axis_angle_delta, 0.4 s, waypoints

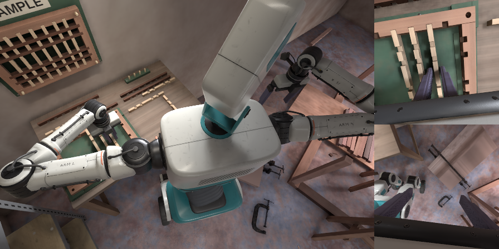R 225 -370 1039, 0 0 -100, 0 -100 0, 128. L 293 377 833, 0 0 -100, 41 -91 0, 21. Base. Camera -162 194 1729, 45 -19 -87, -24 -97 9

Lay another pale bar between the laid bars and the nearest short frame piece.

right position: 0.0 0.0 0.0
left position: 1.7 -4.9 3.5; rotation: -0.12 -0.96 0.26 0.2
base: 0.0 0.0 0.0
